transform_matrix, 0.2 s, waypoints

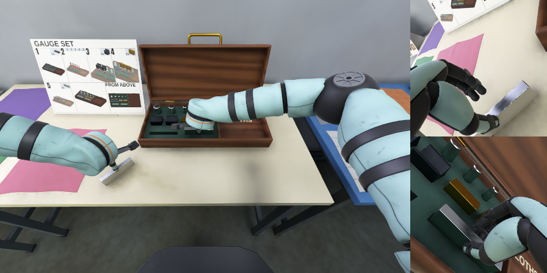R 560 22 54, 2 0 -100, 100 0 2, 8, tips 13 29 104, 18 50 105, 4 50 106. L 402 296 63, 0 0 -100, -66 -75 0, 32, tips 12 -17 105, 18 -61 105, 3 -62 105. Base. Head 0 43. Camera 145 1 518, 63 0 -77, 0 -100 0
right matrix: -0.005 1.000 0.025 0.560 1.000 0.005 -0.002 0.022 -0.002 0.025 -1.000 0.054; gripper: 0.008; thumb: 0.013 0.029 0.104; index: 0.018 0.050 0.105; middle: 0.004 0.050 0.106
left matrix: 0.751 -0.660 0.003 0.402 -0.660 -0.751 0.001 0.296 0.002 -0.002 -1.000 0.063; gripper: 0.032; thumb: 0.012 -0.017 0.105; index: 0.018 -0.061 0.105; middle: 0.003 -0.062 0.105
base: 0.000 0.000 0.000
head: -0.001 0.751

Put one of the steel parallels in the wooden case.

right matrix: -0.005 1.000 0.025 0.560 1.000 0.005 -0.001 0.022 -0.001 0.025 -1.000 0.050; gripper: 0.000; thumb: 0.017 0.059 0.088; index: 0.016 0.030 0.095; middle: 0.004 0.038 0.100
left matrix: 0.751 -0.660 0.003 0.402 -0.660 -0.751 0.002 0.295 0.001 -0.003 -1.000 0.063
